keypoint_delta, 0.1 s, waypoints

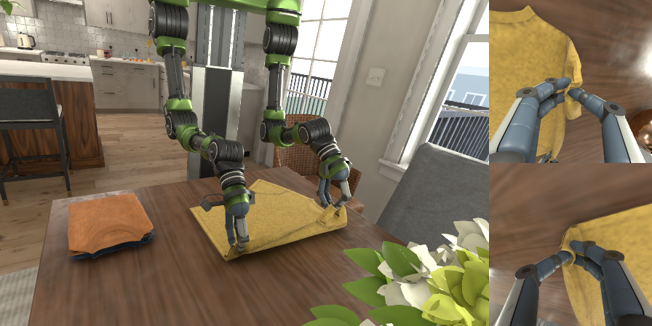R 38 426 476, 18 95 -27, -29 31 91, 0, tips 0 -6 141, 12 7 144, -12 7 144. L 309 373 616, 17 95 -27, 50 -32 -81, 0, tips 0 4 140, 12 -8 144, -12 -7 144. Base. Camera 465, 5 39 92, 99 -12 0

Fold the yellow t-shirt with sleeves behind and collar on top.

R485502522517482470515491476t500522487i500481491m500483491 L471503548515486477516491475t500480488i500519490m500518491
